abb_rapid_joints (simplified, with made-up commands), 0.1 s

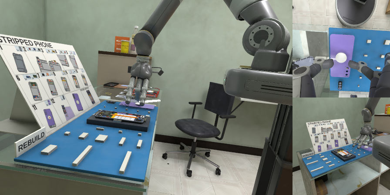R joints 24 34 21 119 -32 36 -101, 523 -46 46, 0 0 -100, -27 96 0, 39, tips 0 -33 158, 30 125 157, 0 30 160, -30 125 156. Torso joints 906. Base. Camera 192 749 240, 34 -92 -21, -93 -37 10
MoveAbsJ [23.9,34.2,21.1,118.9,-32.2,35.6,-100.7], v10, fine, tool0;
g_MoveTo 39.3;
Set_thumb [0.0,-32.9,158.2];
Set_index [30.3,124.8,156.7];
Set_middle [0.0,29.6,160.0];
Set_ring [-30.3,124.6,156.4];
Set_torso [906.4];
Set_base [0.0,0.0,0.0];

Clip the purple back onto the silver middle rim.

MoveAbsJ [23.7,34.3,20.9,118.9,-32.3,35.4,-100.4], v10, fine, tool0;
g_MoveTo 39.4;
Set_thumb [0.0,-33.2,157.8];
Set_index [30.3,125.1,156.4];
Set_middle [0.0,30.0,160.1];
Set_ring [-30.3,124.7,156.3];
